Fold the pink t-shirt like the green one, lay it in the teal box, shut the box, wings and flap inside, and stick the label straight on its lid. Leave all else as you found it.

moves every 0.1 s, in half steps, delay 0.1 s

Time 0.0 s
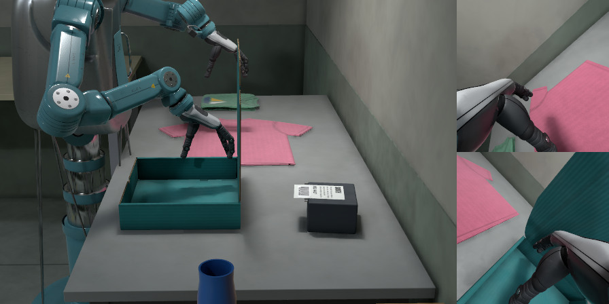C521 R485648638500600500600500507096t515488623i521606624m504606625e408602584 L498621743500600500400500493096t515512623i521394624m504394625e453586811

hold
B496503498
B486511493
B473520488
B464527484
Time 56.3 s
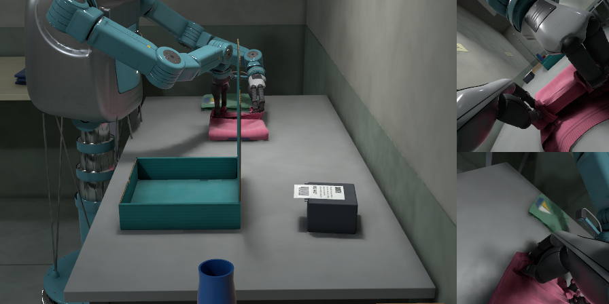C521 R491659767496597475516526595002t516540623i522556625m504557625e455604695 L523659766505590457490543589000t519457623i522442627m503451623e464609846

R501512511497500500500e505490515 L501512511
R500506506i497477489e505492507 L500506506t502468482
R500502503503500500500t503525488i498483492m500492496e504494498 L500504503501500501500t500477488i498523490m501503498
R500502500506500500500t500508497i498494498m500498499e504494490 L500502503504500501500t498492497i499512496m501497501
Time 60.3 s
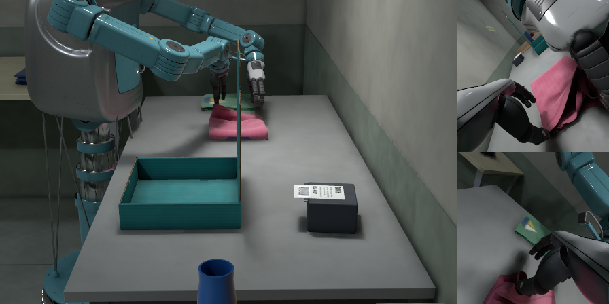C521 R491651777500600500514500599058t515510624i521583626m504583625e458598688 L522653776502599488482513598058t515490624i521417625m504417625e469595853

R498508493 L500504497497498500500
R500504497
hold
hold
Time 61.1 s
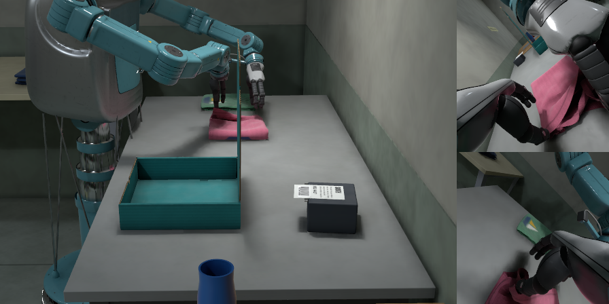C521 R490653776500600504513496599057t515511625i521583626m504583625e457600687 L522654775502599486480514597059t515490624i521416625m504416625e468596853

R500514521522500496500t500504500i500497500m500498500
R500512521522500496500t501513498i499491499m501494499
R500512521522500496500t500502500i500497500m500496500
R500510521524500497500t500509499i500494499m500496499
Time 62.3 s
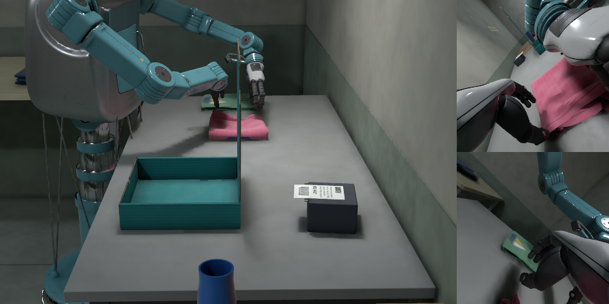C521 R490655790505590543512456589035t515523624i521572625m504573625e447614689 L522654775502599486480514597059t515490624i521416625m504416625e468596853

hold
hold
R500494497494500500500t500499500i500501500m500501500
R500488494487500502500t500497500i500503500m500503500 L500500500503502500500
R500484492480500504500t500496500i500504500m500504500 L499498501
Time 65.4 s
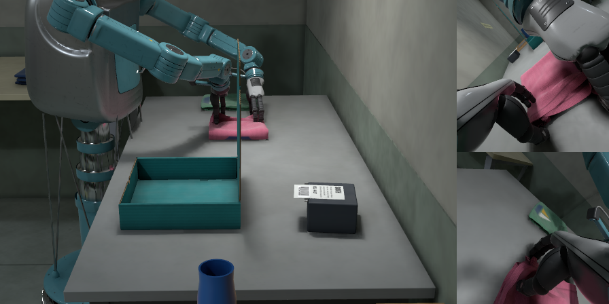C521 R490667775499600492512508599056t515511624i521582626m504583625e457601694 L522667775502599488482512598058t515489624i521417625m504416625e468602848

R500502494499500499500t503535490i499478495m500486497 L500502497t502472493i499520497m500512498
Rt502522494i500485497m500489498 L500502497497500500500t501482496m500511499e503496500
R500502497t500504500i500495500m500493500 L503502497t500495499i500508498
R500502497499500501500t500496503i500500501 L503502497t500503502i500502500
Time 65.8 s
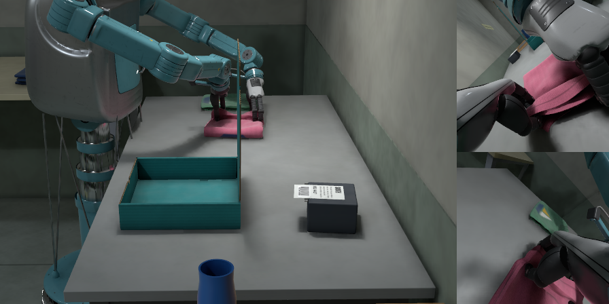C521 R490668774499600490512510599008t517543618i520561622m504569623e457600693 L522667774502599487483513598013t517460619i520435623m504429623e468602848

R500500494t499492503i500503501m500500501 L500502497499500499500t499507503i500498501m500500501
Rt499487504i500506501m500502501 L500502497t499512503i501494502m500497502
R500502494497500500500t499482504i501510502m500506502 L501502496497500500500t499515503i501491502m500495502
Ri500506502m500503502 L501502493497500500500t500510502i501494502m500497501
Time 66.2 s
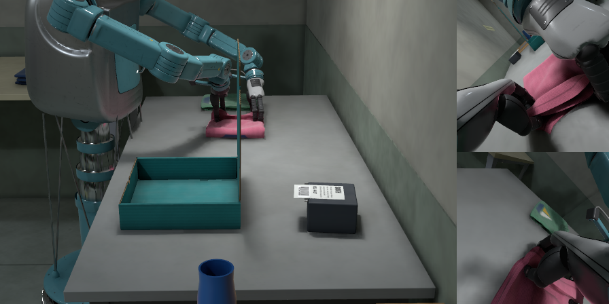C521 R490667773499599490512510599015t516536621i521564624m504567624e457600693 L522667774503599486482514597019t516467622i521435624m504432624e468602848

R500504494t499488502i500503501m500502501 L501502496497500500500t500505501i500496501
R500504494497500500500t500496501i500499500m500498500 L500502497497500500500t500500501i500500501m500502500
R500504494 L501504496496500499500i500501500
Rt500505500i500497500 L501504496496500499500t500498500i500503500
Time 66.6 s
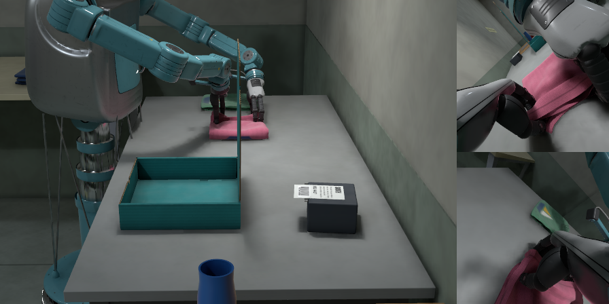C521 R490667772499599488512512599032t515523624i521570625m504570625e457600693 L522667773503599483483517597031t515476624i521430626m504429625e468602848

R500504494499500501500t501515497i500491498m500496499 L501506496496500499500t500494499i500504499m500501500
R500504494497500500500t502526492i499484495m500493497 L501506496494500500500t501485496i500510498m500504499
R500504497497500500500t504534486i499478492m501488496 L501504496494500500500t502476492i499515495m500507498
R499504499496500502500m501490497 L500504497494500500500t503471488i499520493m500510497
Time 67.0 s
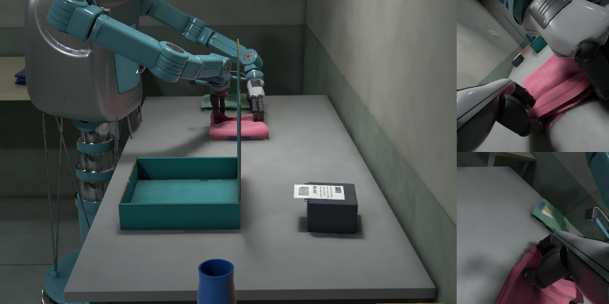C521 R490668771499599486512514598012t516536622i521561623m504565624e458599692 L523667771503598480483520596020t515469623i521435625m504432625e467604847

R497502497t503520491i500485495 L500502497494500497500t503478490i499517493m500509497
R498502496496500502500t503522490i500484494m500493498 L501502499493500499500t503479490i499517493m501507498
R500504494494500500500m500492498 L503502497493500499500t503478490i499518493m501506498
Ri499483494m500491498 L501502496491500498500t503477489i500519493m500507498
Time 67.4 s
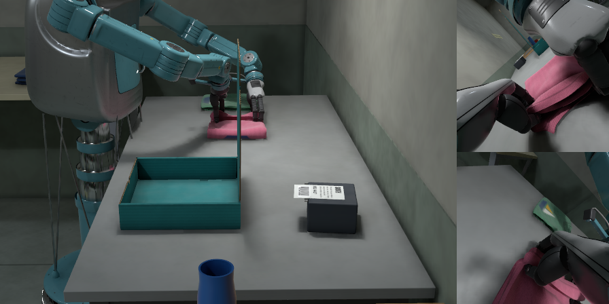C521 R490668770498599484512516598003t516542621i521558623m505561623e458599693 L523668771504597476483525595003t516458620i520440623m504440623e466605847

R500504497496500502500t502521490 L500502497493500499500t503476488i500521492m500508497
R500504497496500502500t502519491i499485494e496508504 L500502497496500499500t503478489i500520492m500508497
Rt501517493i499487495m500493497e494510503 L501502499t502480491i499518493m500507498
Rt501513495i499489496m500495498 Lt502483493i500516494m500505498
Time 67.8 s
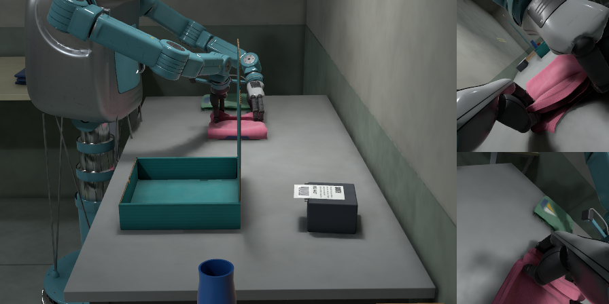C521 R490667770497598481512519597003t517541621i522558624m505559624e458599694 L523668770505596471483530594002t516458621i520440624m504440623e465607847

R500504497t500510497i499491498m500496499 Lt501486495i499514496m500505499
Rt501512496i499490497m500495499 Lt502485494i500515495
Rt501517493i499487495m500493497 Lt502483493i500516494m501506498
Rt502522490i499484493m500491496 Lt502479491i499519493m501507497
Rt503527487i499481491m500490495 Lt503474487i499522491m501509496
Rt503529485i498479490m501489495 Lt503472486i499523490m500510496
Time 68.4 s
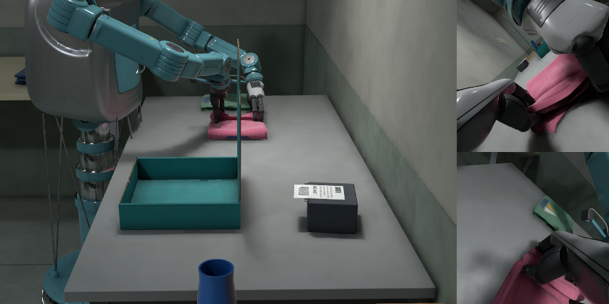C521 R490667770497598481512519597003t516540622i521557624m504558624e458599694 L523668770505595471483530594003t516459622i521441625m504441624e465607847

Rt503530484 Lt504470484i499524488m500510495
Rt502531484m501488495 Li499525488m500510495
Ri495479490 Lt504470483m501511495
hold
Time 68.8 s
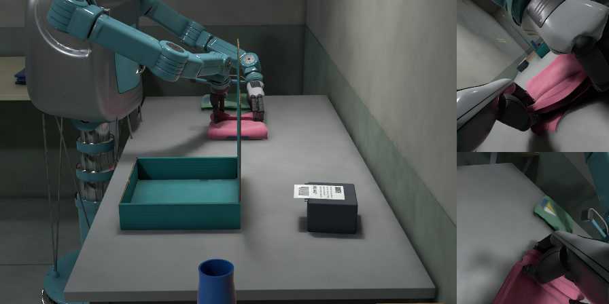C521 R490667770497598481512520597002t516540622i523556624m505559625e458599694 L523667770505595471483530594001t517458622i521441625m504442624e465607847

Rt504531483m500487494 L500504500499500501500t503469483
Ri496478489
Rt504532483 L500504500500500500500i496525488
hold
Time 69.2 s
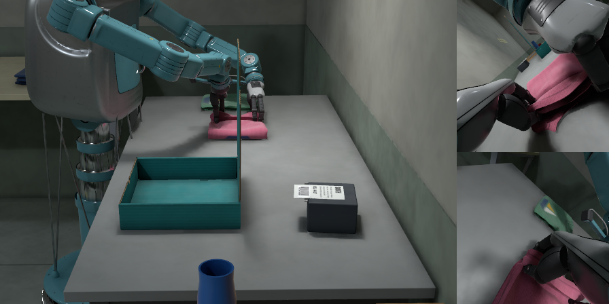C521 R490667770497598481512519597002t516540622i523556625m504558625e458599694 L523667770505595470483531594001t517458622i523442625m504443624e465607847

hold
Rm501487494
Ri498477489
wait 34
Li497525488
hold
hold
hold
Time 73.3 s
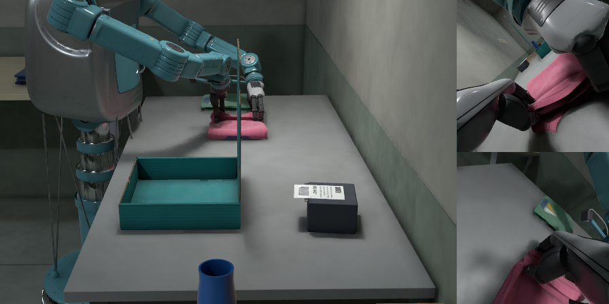C521 R490667770497598481511519597002t515540623i520556625m503558625e458599694 L523667770505595470483531594000t516458622i521442625m504444624e465607847

L500500500510500501500t504471485i498524489m501509496
L500496500517500502500t502484493i499515494m500504498
R500502497 L501494501516500504500t500503500i499500499m500496501
R500500497 L500494503511500502500t499507501i499498500
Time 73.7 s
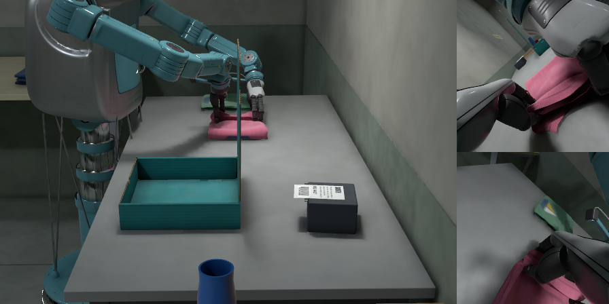C521 R490667770497598481511519597002t515540623i520556625m503558625e458599694 L523667770504597477483523596001t516459623i522442625m504444624e466605847

R501498499 L499492504507500501500t499514501i499492500m500490501
R501494499m502487494 L497492506t499510501i500496500m500495501
R500492500 L497494506501500501500t500510501i500492500m500493501
R500490500 L497496506t500503500i500497500m500498500
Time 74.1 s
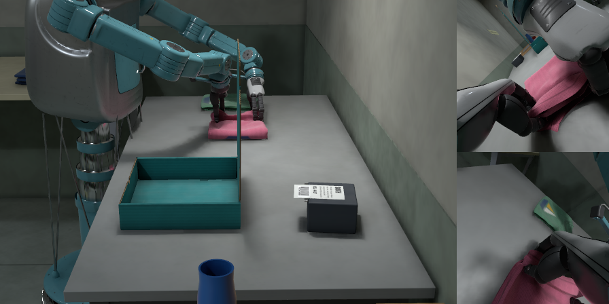C521 R490666769497598480512520597002t515540623i520557625m504558625e458599694 L522666771503598481483519597021t515471624i521436625m504435625e468603848

R500488500 L497496506t500506500i500493500m500493500
R500488500 L497496506t500501500i500499500m500498500
R500488500 L497496506501500501500t500506500i500494500m500493500
R500486500 L497498506t500503500i500498500m500498500
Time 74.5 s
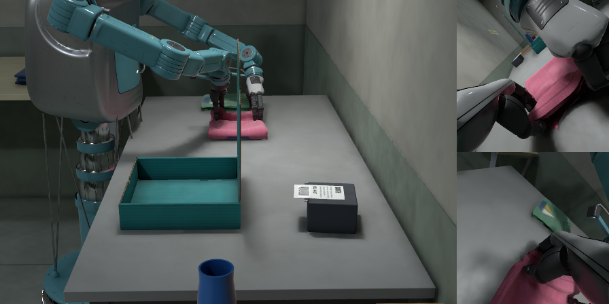C521 R490664769497598481512520597002t515540623i520556625m505558625e458598693 L522665773503598482482518597031t515476624i521430625m504430625e467602849

R500486500 L497498506t500508500i500492500m500493500
R500488503 L496500507t500502500i500498500m500498500
R500488503 L496500507501500499500t500507500i500494500m500493500
R500488500 L497502506t500502500i500498500m500498500
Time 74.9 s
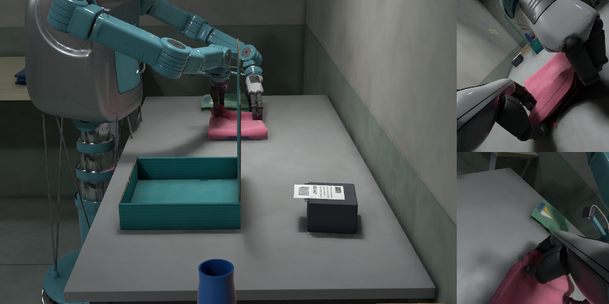C521 R490661770497598481512520597002t515540623i520556625m505558625e459597692 L521664774503598483482518597042t515482624i521425625m504425625e467601850

R500490500 L497502506499500499500t500507500i500493500m500493500
R500492500 L497502506494500500500
R500492500 L499504504492500500500
R500494500 L500506503491500498500t501502500i500498500
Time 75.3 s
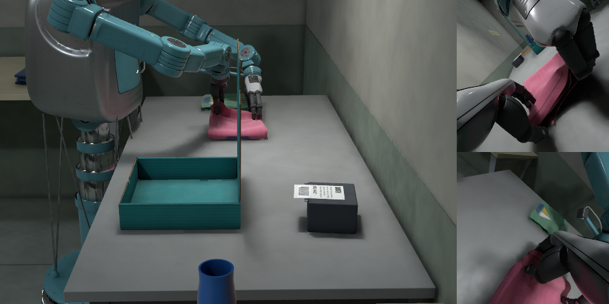C521 R490659770497598481512520597002t515540623i520556625m505558625e459596692 L521665775503598480483520596055t515488624i521418625m504418625e466601851

R500496500 L499506501494500497500
L497504500496500499500
Lt500501500
R500500500
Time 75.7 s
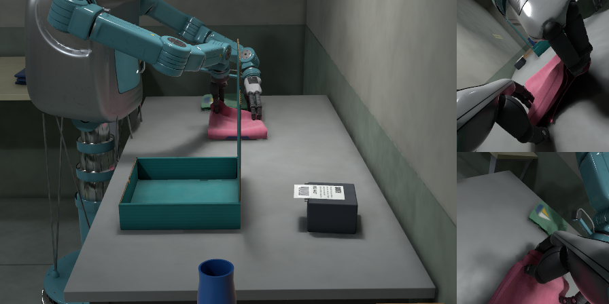C521 R490658770497598481512520597002t515540623i520556625m505558625e460595692 L520666775504597476483524595057t515489624i521417625m504417625e464603852

hold
hold
R500496500 L499500501497500500500
R501492499 L496500502496500499500m500499500
R503486497 L493500502493500499500
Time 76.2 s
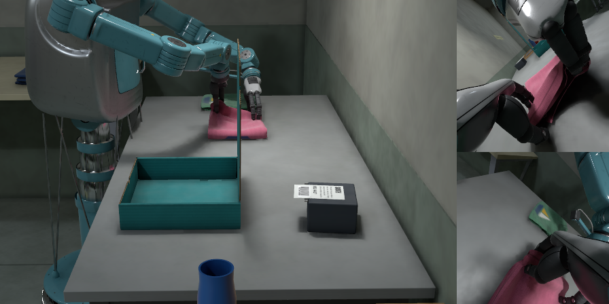C521 R490657770497598481512520597002t515540623i520556625m505558625e460595692 L520666775504597475483526595058t515490624i521417625m504417625e464604852

R501482496 L493498502490500499500i500499500
R501482496 L492498503489500498500
R503482497 L492498503489500498500t500501500
R503482497 L490498502489500498500
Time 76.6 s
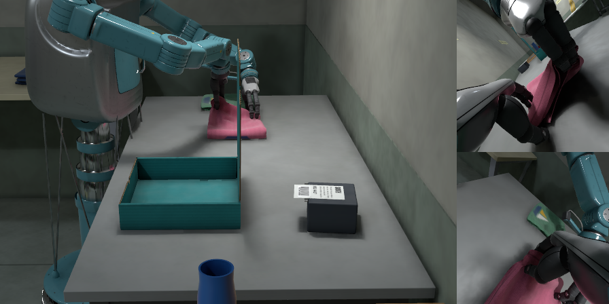C521 R490654769497598481512520597002t515540623i520556625m505558625e460594690 L519665775506595468483533593059t515490624i521416625m504416625e461605853

R503482497 L490500502489500498500
R503484497 L493500502490500499500
R501488499 L496500502493500499500
hold
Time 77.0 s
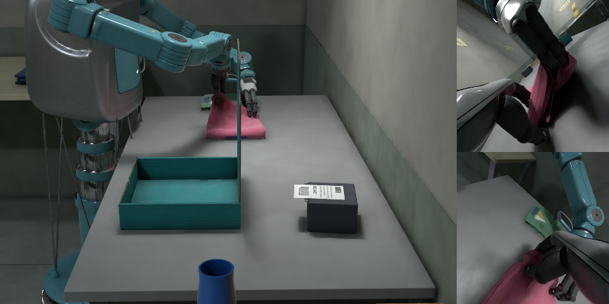C521 R491650768497598481512520597002t515540623i520556625m505558625e461592690 L517665776507592461483540590059t515490624i521416625m504416625e458608855

L499500501
hold
hold
L497500500497498500500t500501500m500499500
L494498500496496499500i500499500m500498500
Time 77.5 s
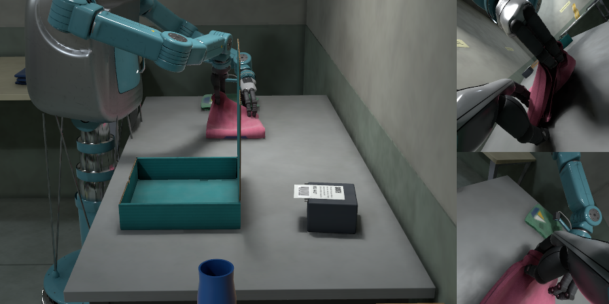C521 R491650768497598481512520597002t515540623i520556625m505558625e461592689 L517664776507591460484541590059t515490624i521416625m504416625e457608855

L492498500493492499500t500502500
L492496500490490496500t500502500i500498500
L490498502490490496500e479504514
L492498503489490498500
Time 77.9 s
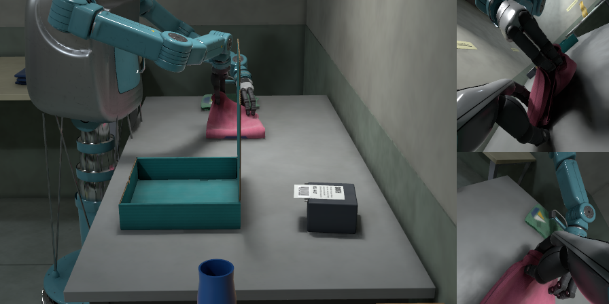C521 R491650768497598481512520597002t515540623i520556625m505558625e461592690 L515664776511589455479546586062t515492624i521415625m504415625e454609857

L492500500489492498500
L491500498490492496500t500498500i500503500m500502500
L491502492490496496500t501494500i500504500
L494502486489498498500t501486500i500508500m500504500
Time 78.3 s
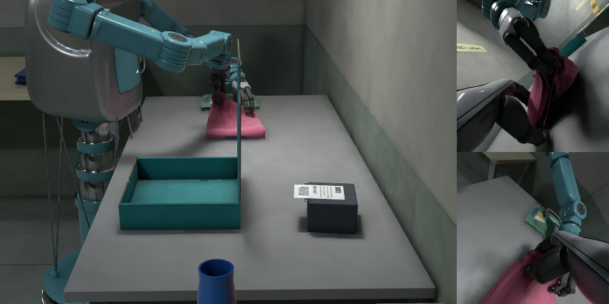C521 R491650768497598481512520597002t515540623i520556625m505558625e461592689 L514663775516585450475553581061t515491624i521416625m504415625e449611859

L496502483489500498500t502476497i500515499m500508499
L496502483490500496500t502475495i499517498m500511498
L499502483494502497500t499506500i500498500m500502500
L504502484497504500500t499513502i500495501m500501501
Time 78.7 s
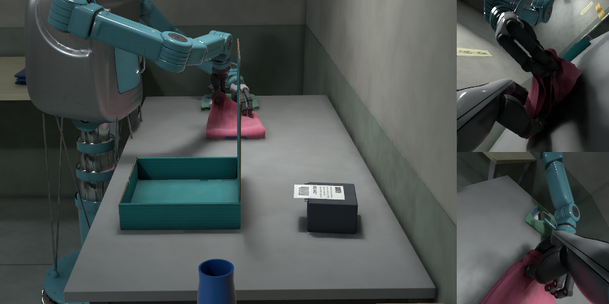C521 R491650768497598481512520597002t515540623i520556625m505558625e461592689 L513664772518580443476560577024t517467621i521432624m504425624e446615856

L506502487500506500500
L508502488500506500500t500503501i500501500m500502500
L508502491500504500500t500497500m500501500
L505502494500504500500t500499500i500501500m500501500
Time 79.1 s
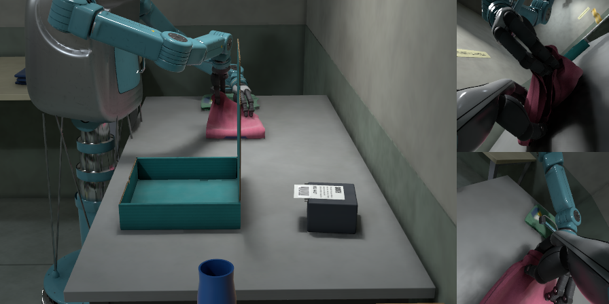C521 R491650768497598481512520597002t515540623i520556625m505558625e461592689 L514664769515580442479560577041t515481624i521425625m504424625e448617853

Lm500501500
hold
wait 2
R500502500 L504500498
R500506500 L506500497500502500500t500493499i500505499m500502499
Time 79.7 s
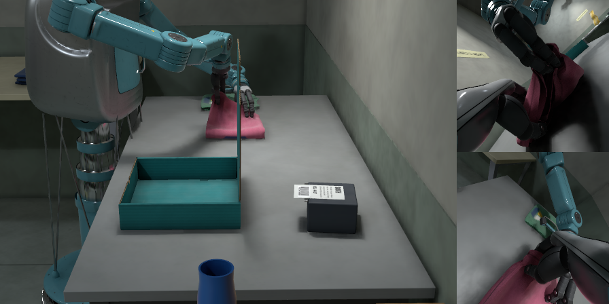C521 R491650768497598481512520597002t515540623i520556625m505558625e461592690 L515664768515580442480560578040t516480624i521426625m504425625e449617852

R499508501 L508500494501504501500t501482497i500512498m500506499
R499510501 L511498494t502470491i500519495m500510497
R499512501 L513496495503502500500t503467487i499522493m501513496
R497512500 L511496497503504500500i499517494m501512497
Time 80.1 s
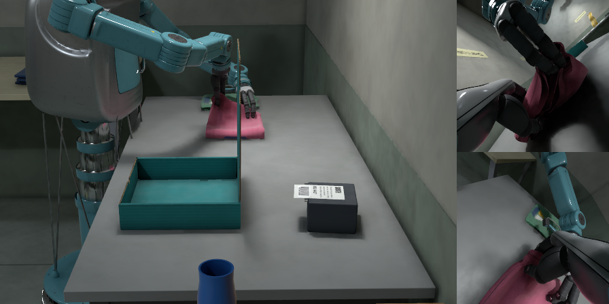C521 R491651768497598481512520597002t515540623i520556625m505558625e461592690 L516664767513580442481559578015t516464621i521437623m504431624e452617850

R497512500 L511496499504504501500t501484494i500514496
R500512500 L508498500504504501500t502483493i500516495m500507499
R500510500 L509496502506502500500m500507499
R499510501 L507494501507502501500i499516494m500508498
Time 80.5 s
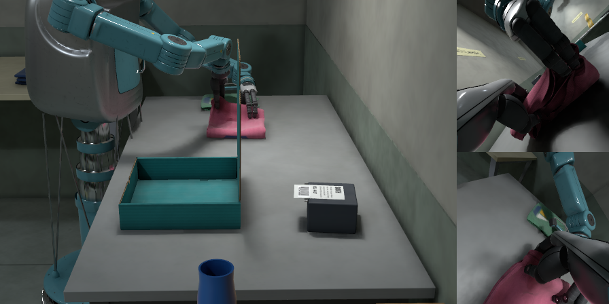C521 R490654768497598481512520597002t515540623i520556625m505558625e460594690 L518663767511582444483557580004t517458620i521440624m505439623e455616849

R499510501 L507494501507504501500t501482492
R499510501 L506494500507504501500t501479490i499518493m500508497
R497510500 L506494500507502501500t502475488i499521492m500509497
R497508500 L503492500507500501500t502474487i500522491m500510496
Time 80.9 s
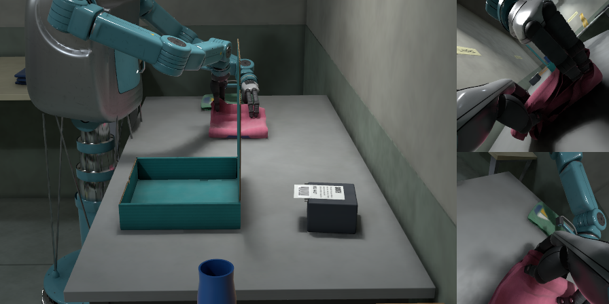C521 R490656769497598481512520597002t515540623i520556625m505558625e460595691 L520662767510585448485553584003t518459621i520441624m505441623e457613849

R499508499 L504492501507500501500t503473486i501522490
R499506499 L503492500506500503500t503472486i504522490m500510496
R499506499 L504492498504500501500e510484507
L501494499t502471485i501523489m501510496
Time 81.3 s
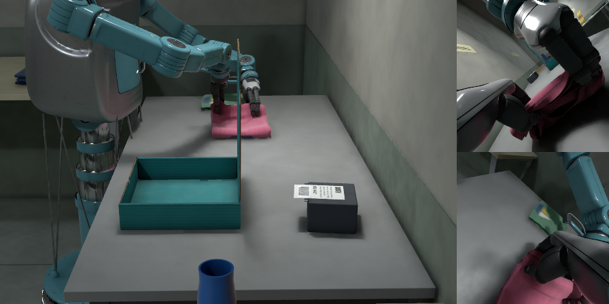C521 R490658769497598481512520597002t515540623i520556625m505558625e459596691 L520661767508587452485548586001t518459621i518442624m504443623e459611850

L500498500503500500500i501524489m501510496
Lm501511495
Lt501470484i498525489
hold
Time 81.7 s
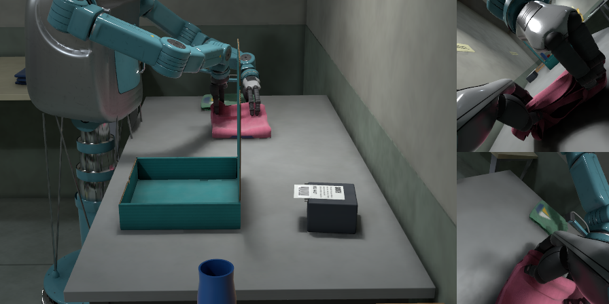C521 R490658768497598481512520597002t515540623i520556625m505558625e459596691 L520660767508588454485547587001t519459622i521441625m504444624e460609850

Li499525488m501511495
Lt501469483i499526488
hold
Lt501468483m500512495
Li498526487m500512494
hold
Lt501467482m501512494
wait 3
Li499527487
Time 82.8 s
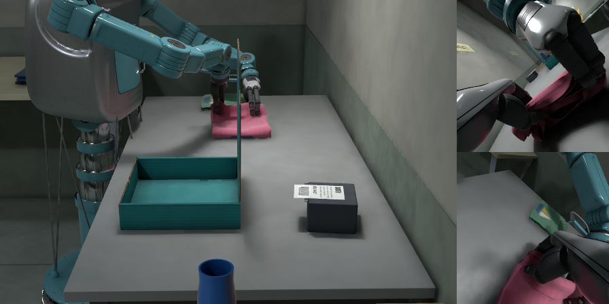C521 R490658768497598481512520597002t515540623i520556625m505558625e459596691 L520660767508588454485547587001t519460623i520443626m504445625e460609850

hold
hold
Lm501512494
Lt502466481
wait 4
Lt501465481
hold
hold
Lm500512494
hold
Li499527487
hold
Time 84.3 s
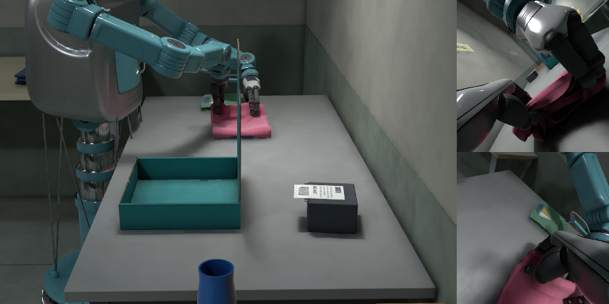C521 R490658768497598481512520597002t515540623i520556625m505558625e459596691 L520660767508588454485547587000t520460624i520444626m506446625e460609850

hold
Lt500464480
Lm499512494
Lt500463480i498527486
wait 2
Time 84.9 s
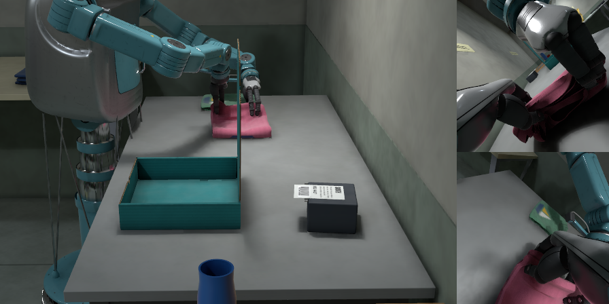C521 R490658768497598481512520597002t515540623i520556625m505558625e459596691 L520660767508588454485547587000t520461624i521444626m503448624e460609850

hold
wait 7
R500492497 L500490497501500501500
R500480494503500500500 L501478493504500501500
R499468489506502500500e506484473 L501466490506500500500
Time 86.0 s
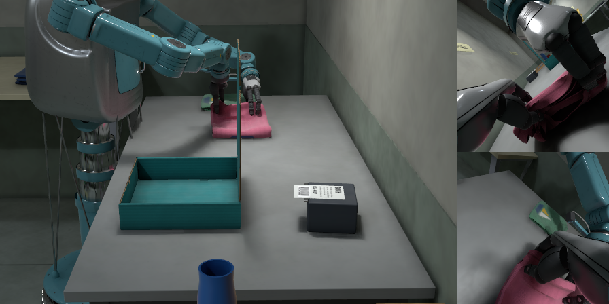C521 R490657768497598481512519597002t515540623i520556625m505558625e459596690 L520659767508589455484546587000t520461625i522445626m502448624e461609851

R498460485507502498500 L499458486507500501500
R498458482506502500500 L499454483509500502500
R498458482506502500500 L499454480509502502500
R498458482506504500500 L498456482509502502500
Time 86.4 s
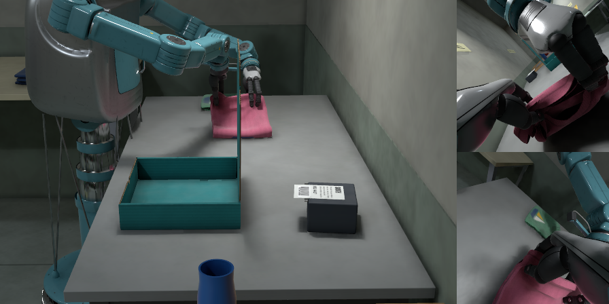C521 R490649765498599486513515598002t515540623i520556625m505558625e460593684 L520650764507591460484541590000t520461625i522445626m502448624e464603852

R498458482507504498500 L496458480509502502500
R496458480508504500500 L497456476508502500500
R496460478507502501500 L497458473508502500500t500462479
R495460476506504500500 L494458471509504502500e526468486
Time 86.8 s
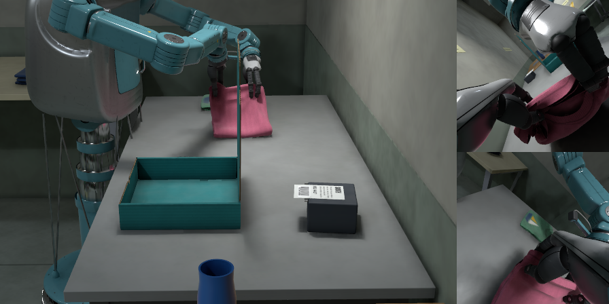C521 R489640761499600491516509598002t515541623i520557625m505558625e460590676 L519641760506594466485535593000t520461625i522445626m502449624e468597852

R496462475506504500500i499476488 L494460468509504502500
R495462473507504498500 L494460468509502502500
R493462475506504500500 L494460471510504501500
R492460479506506500500 L495458473510504501500
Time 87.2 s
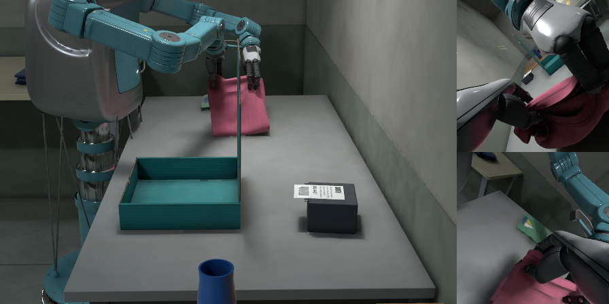C521 R488631756500600496519504598002t516540623i522556625m505558625e459588669 L518633753504596472487528595000t520461625i522445626m502449624e474591848

R491462483506506500500 L492458479507504501500
R490460491507504498500t504533482m500486493 L491460486507504501500
R489458498507504498500e499482483 L490458493507504501500
R489458503507504498500e501480487 L489456498507504501500
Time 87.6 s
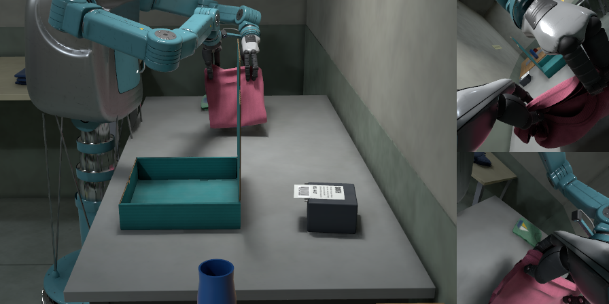C521 R486623753501600501523499597002t516541623i523556625m505558625e457585663 L516624750502598478490522597000t521462625i522445626m502449624e478586845

R489458506506504500500 L489456501507504501500
R489458509506504500500 L487456502508504500500
R486458512507504498500 L486456503510504501500
R485456516507504498500 L485454505509504502500
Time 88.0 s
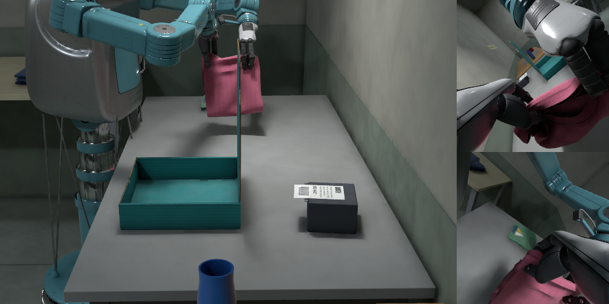C521 R483614755502600505526495596002t516541623i523556625m505558625e458581661 L514615750502599484493516598000t521462625i522445626m502449624e480581844

R485458519507504498500 L486456506507504501500
R488464519506504500500 L489464509506504500500e503472503
R492474515504502501500 L492474509504504501500
R496486507 L496486504
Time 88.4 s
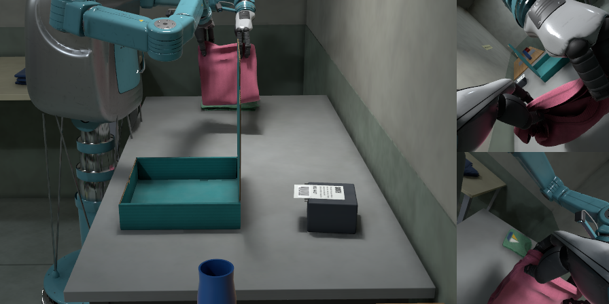C521 R481605758503600509528490595001t516541623i523556625m505558626e459578662 L511606752501599489496511599000t521462625i522445626m502449624e481575844

hold
hold
hold
hold
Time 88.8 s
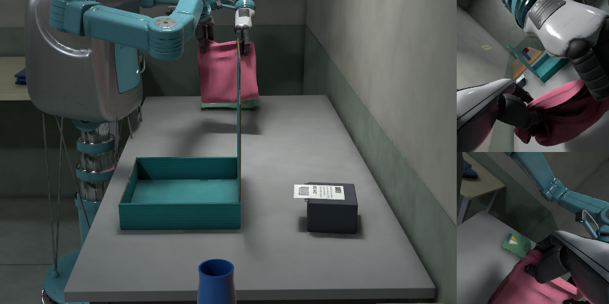C521 R481604759502599510528490595001t516541623i523556625m505558626e459577663 L510605752500599490496510599000t521462625i522445626m502449624e481574844

hold
L500500500
hold
hold
